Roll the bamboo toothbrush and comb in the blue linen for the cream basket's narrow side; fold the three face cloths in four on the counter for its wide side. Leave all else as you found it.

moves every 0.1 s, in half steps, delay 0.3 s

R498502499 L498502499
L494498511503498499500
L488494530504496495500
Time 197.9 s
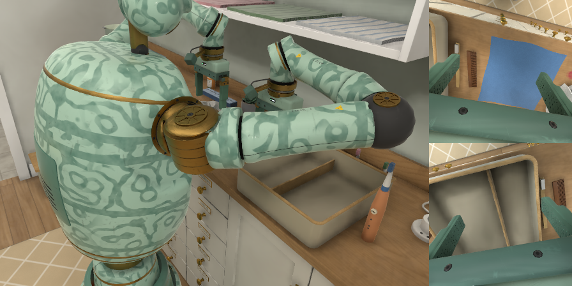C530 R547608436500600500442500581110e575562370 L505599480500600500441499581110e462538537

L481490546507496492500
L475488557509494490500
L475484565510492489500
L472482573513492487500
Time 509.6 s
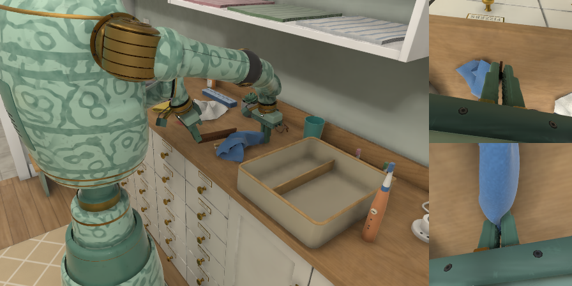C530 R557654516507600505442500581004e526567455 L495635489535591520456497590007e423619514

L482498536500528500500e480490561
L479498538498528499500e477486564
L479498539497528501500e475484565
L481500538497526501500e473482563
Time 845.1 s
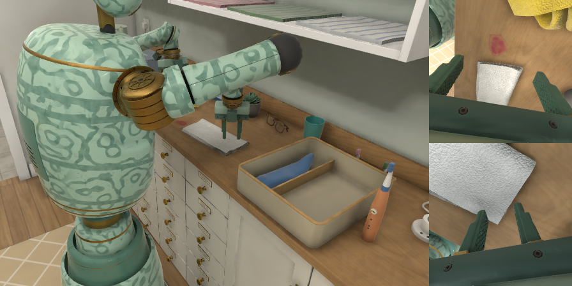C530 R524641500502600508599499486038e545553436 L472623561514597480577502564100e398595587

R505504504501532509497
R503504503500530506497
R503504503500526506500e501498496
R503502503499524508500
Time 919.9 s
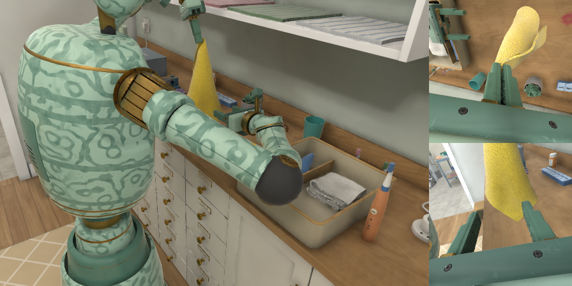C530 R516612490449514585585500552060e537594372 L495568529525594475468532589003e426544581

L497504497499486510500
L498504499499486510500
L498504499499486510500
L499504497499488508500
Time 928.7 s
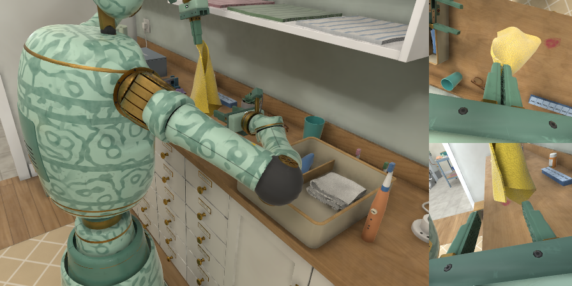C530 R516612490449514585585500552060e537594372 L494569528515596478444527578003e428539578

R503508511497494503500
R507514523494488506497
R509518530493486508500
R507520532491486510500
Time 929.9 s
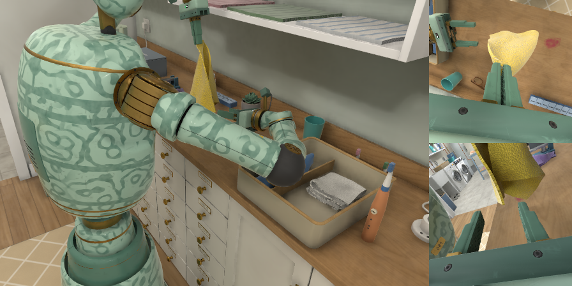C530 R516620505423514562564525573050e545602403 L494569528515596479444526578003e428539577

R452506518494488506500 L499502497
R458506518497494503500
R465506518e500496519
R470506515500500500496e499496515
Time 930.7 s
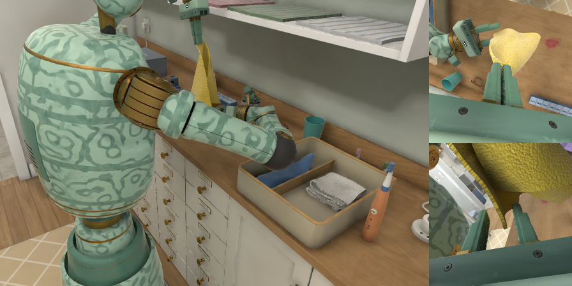C530 R499622515413510548548538579034e545605418 L494569528515596478444527578003e428538577

hold
hold
R500502500
hold
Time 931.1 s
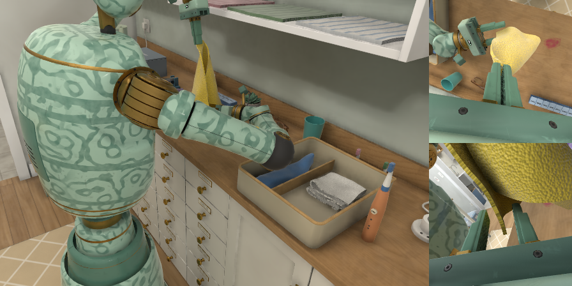C530 R497622516413510548548538579034e544606419 L494569528515596478444527578003e428539578

R500502500500500500494
hold
R499502502500500500494
R501504503
R501504503500500500494
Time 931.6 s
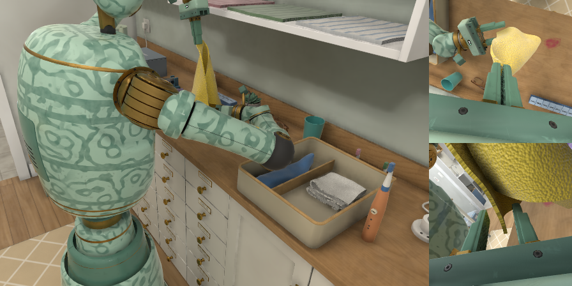C530 R497622516413510548548538579028e544606419 L494569528515596478444527578003e428538578

hold
R500502500500500500494
hold
R500502500501500498497
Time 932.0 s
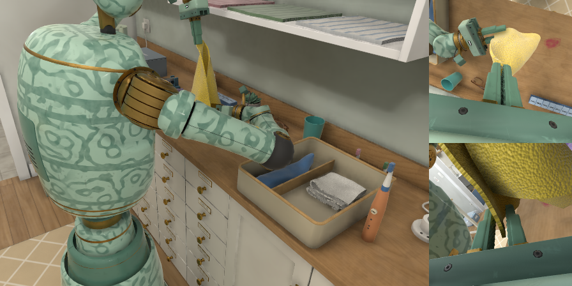C530 R497623517413510548548538579016e544606419 L494569528515596478444527578003e428538578

hold
R498502499500500500497
hold
hold
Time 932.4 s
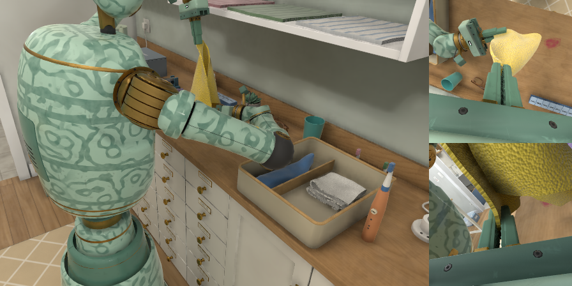C530 R497623517413511548548537579005e544606419 L494569528515596478444527578003e428538578

hold
hold
R500500500500500500504
hold
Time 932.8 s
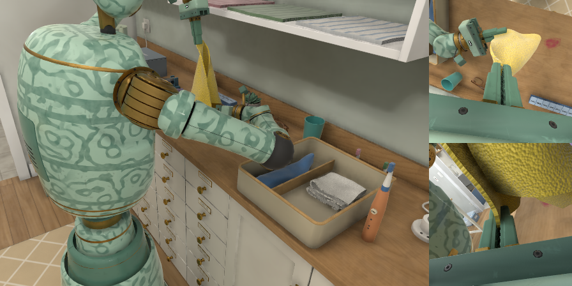C530 R497623517413511548548537579003e544606419 L494569528515596478444527578003e428538578

hold
hold
hold
hold
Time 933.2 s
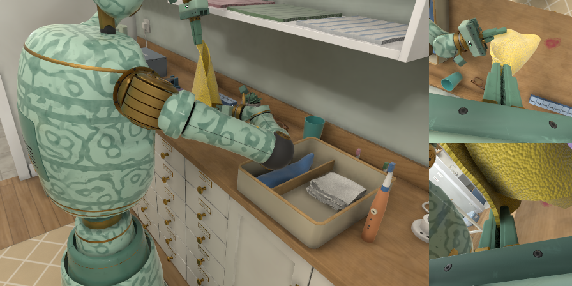C530 R497623517413511548548538579003e544606419 L494569528515596478444527578003e428538578

hold
hold
hold
hold
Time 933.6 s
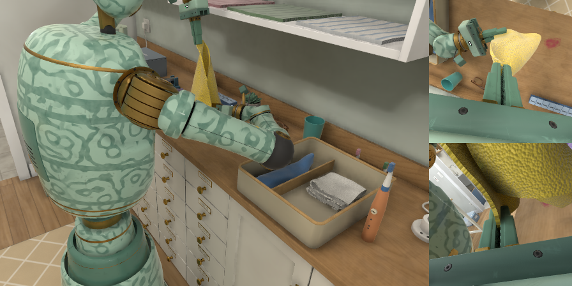C530 R497623517413511548548538579003e544606419 L494569528515596478444527578003e428538578

hold
R503502490497500495500 L498504499497496501500
R508502482495500490500 L496506499495492503500
R511500480494502487500 L496508499493490502500
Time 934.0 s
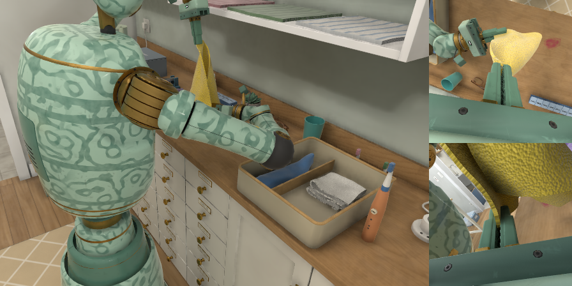C530 R497623517413511548548538579003e544606419 L494569528515596478444527578003e428538578

R511500480494502487500 L496508499493490502500
R511500478494500487500 L496508499495490503500
R514498477492500487500 L494510498493488502500
R514496477492500485500 L494510498493486502500
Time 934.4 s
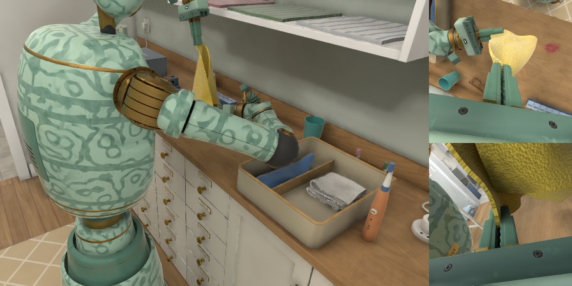C530 R499622513414520548552537577003e546601415 L493570528515596475438529573003e426540579

R514496475491502482500 L494510498492486504500
R515494473491502482500 L496512499491486503500
R515492473491500482500 L496512499491484503500e491510508
R516490471488500479500 L494512498491484503500e491514510
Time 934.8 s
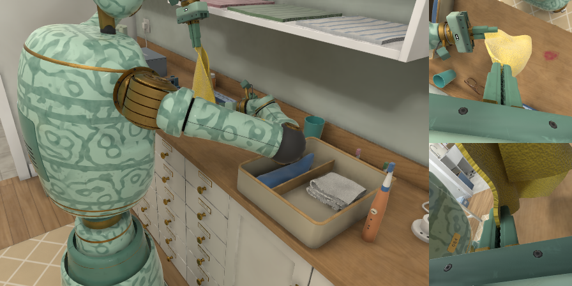C530 R502621509417530547555536575003e548597412 L492571528516595472432531566003e425540579

R516488471488502479500 L494512498491482503500e487506506
R516484469487502477500 L494514498488480505500
R516482469487502477500 L492514498488480505500
R516482469487502475500 L492516499489480503500
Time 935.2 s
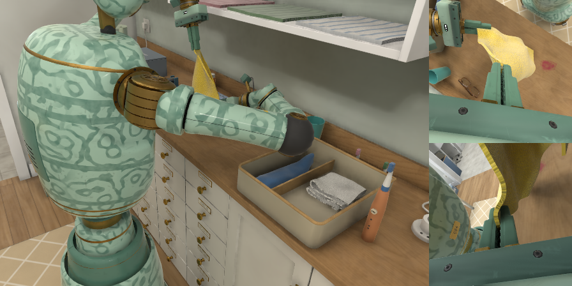C530 R506619502424547544562533571003e550586405 L492574528518593467423534554003e422544582

R516480471487502475500 L492516499489480503500
R516476471485502474500 L492514498486480504500
R515474473485502474500 L494514498486478504500
R512474475485502474500e495440496 L494516498488478505500
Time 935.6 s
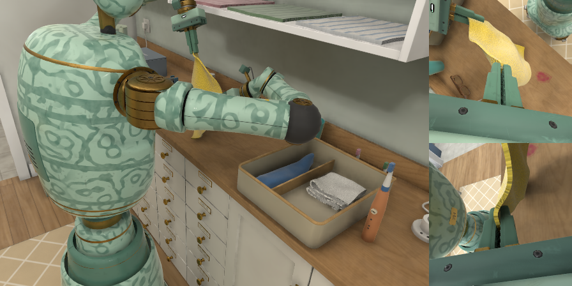C530 R510614495435564540569528567003e550575401 L490577528520590462415536538003e418546584

R512474476485502476500 L492516498488480505500
R511472478487502477500 L492514498488480505500
R508472482487502477500 L494514500488480505500
R506472483487502477500 L494514498489482503500
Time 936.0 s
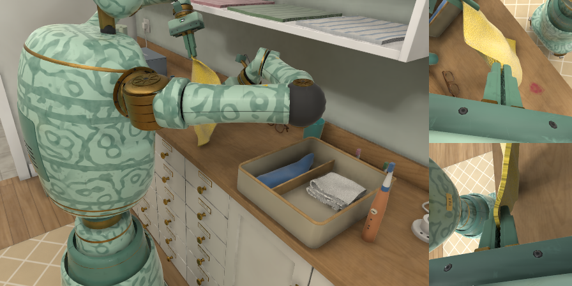C530 R513608490449579533574521563003e549564399 L489580527524587457409535521003e414549585

R505474485488502477500 L494514498489482503500
R506474487488502479500 L494514498491482503500
R504474489489500482500 L494512498491484503500
R502476492489500482500 L494512498491484503500
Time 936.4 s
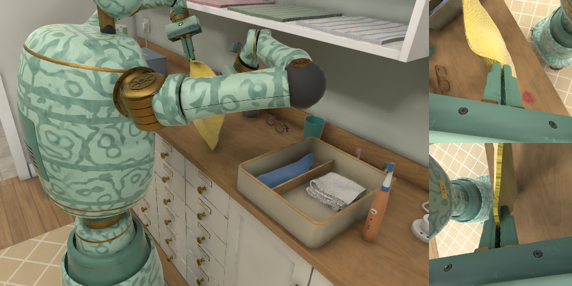C530 R515602486464590526578514560003e548555400 L488583527528584453406534504003e410551587

R500478494491502482500 L494510500491486503500
R500480494492502485500 L496510501493488502500
R500480494492502485500 L496510499493488502500
R499482496494502486500 L496508499493488502500
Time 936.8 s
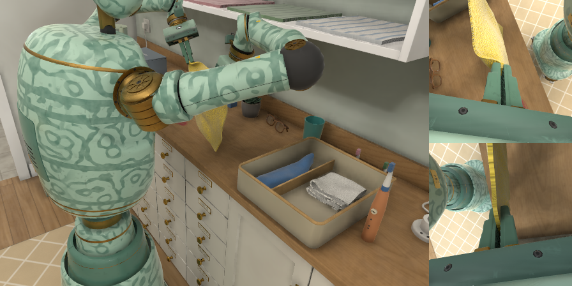C530 R516596484477596518580508559003e546547404 L487585527532581451406531491003e407553588

R499484497494500487500 L496508499495490503500
R499484497494500487500 L496508499495490503500
R499486497495502490500 L498508499495490503500
R499492497496500494500
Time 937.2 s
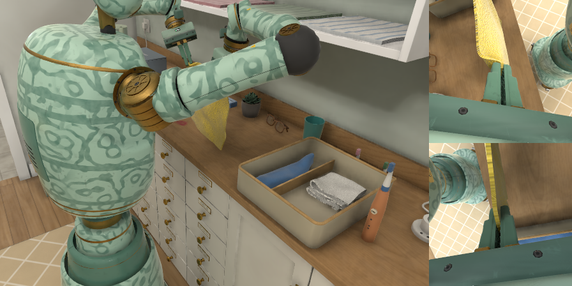C530 R516592483486598514581503558003e544542405 L486586527534579450406530482003e405554588

R501498498499500497500 L498502499
hold
hold
R498502499
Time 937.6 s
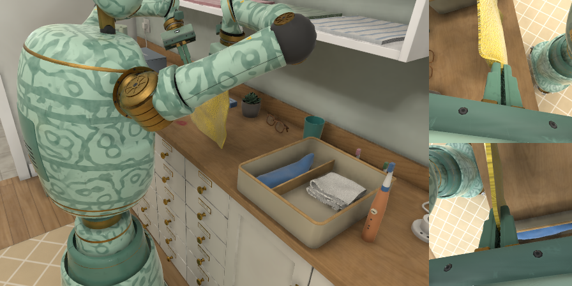C530 R516589483492599511582501558003e542538408 L486587526536578449407528477003e403555588

hold
hold
hold
R497502497 L495504496497494503500
R492504493 L491504495496490507500
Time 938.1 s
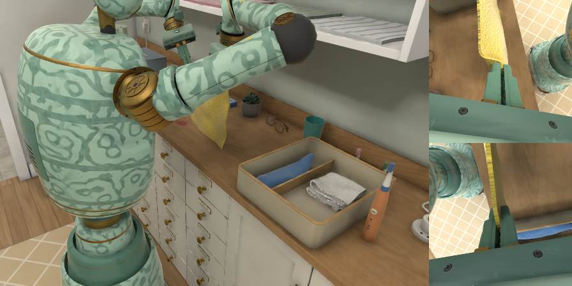C530 R516589483492599511582500558003e542538408 L486587526536578449407528477003e403555588

R490504493 L490504493495488509500
R488504492 L489504490493486508500
R487506489 L487506489493482510500
R485506489 L484506491492482512500
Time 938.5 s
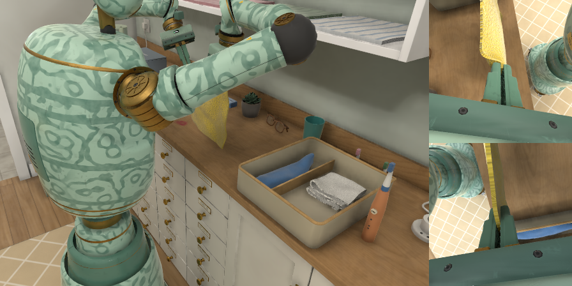C530 R515590482492599511582500558003e542538407 L484587526536579449407523471003e403555588

R483506488 L483506488492482512500
R483506488 L481506488492482512500
R483508486 L483508488492482512500
R483508486e494490492 L485506489493484510500e487484494
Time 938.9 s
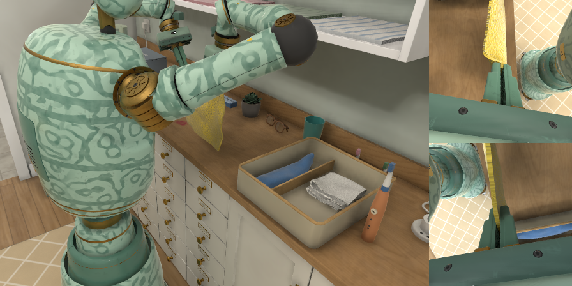C530 R512590480492599511582500558003e542538407 L482588524536578449410515459003e401554588

R485506489 L485506489493486508500e482472490
R488504492 L486506491495488509500e483464488
R490504493 L489506494496492507500e487468487
R492504493 L491504495496494505500e489476490
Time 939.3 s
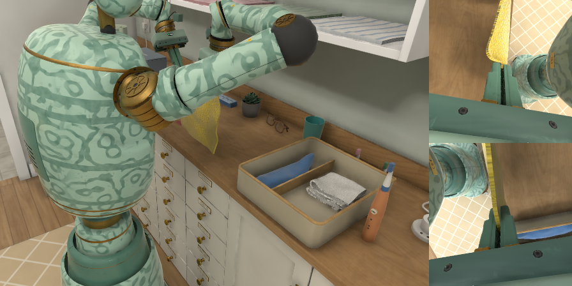C530 R508591477492599511582500558003e542538405 L478589521536578449416504446003e397551587

L495504496499496502500e494484494
hold
hold
hold
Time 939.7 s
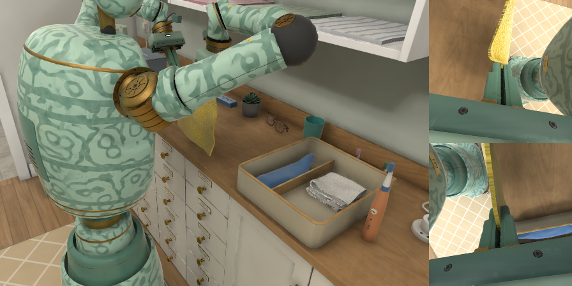C530 R507592476492599511582500558003e542538405 L476590520536578449419500442003e395546585

hold
R498502499
hold
hold
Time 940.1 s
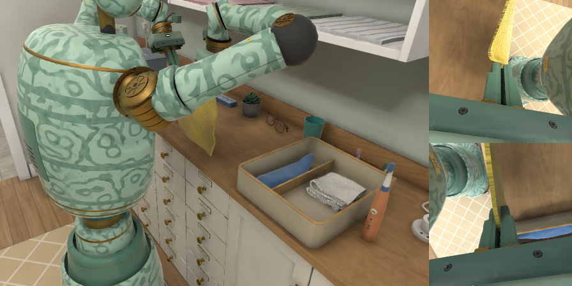C530 R507592476492599511582501558003e542538405 L476590520536578449419500442003e395546585

hold
hold
hold
hold
R500514500501500498500 L500514500502498501500
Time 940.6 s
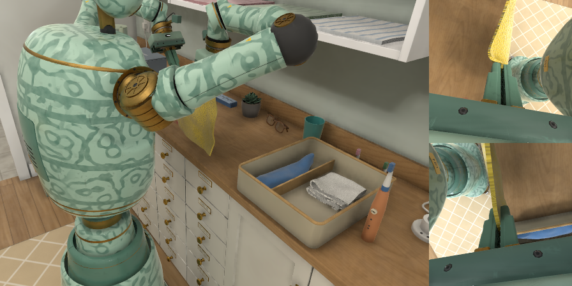C530 R506592476492599511582500558003e542538405 L476590520536578449419500442003e395546585

R502526501501500496500 L502526501
R506530502503500497500 L504530501503498499500e503496499
R509530505503500497500 L505530504504498499500e501490498
R510526507504502495500 L506526506504496499500e503490497
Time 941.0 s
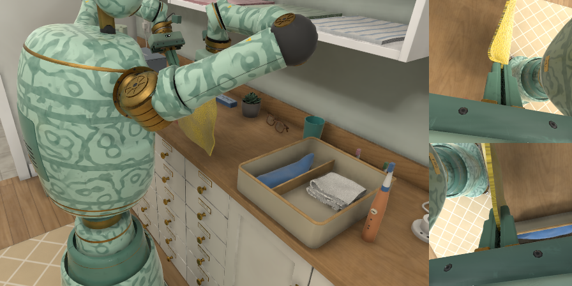C530 R506594476492599511582500558003e542539405 L476592520536579450419500441003e396547585

R512522508504502495500 L511522510505496497500e505492497
R520518515504502495500 L518518514506496496500e509492497
R527516519504502493500 L526518517506494496500e513494498
R533518521504500493500 L531520522506494496500e516492497
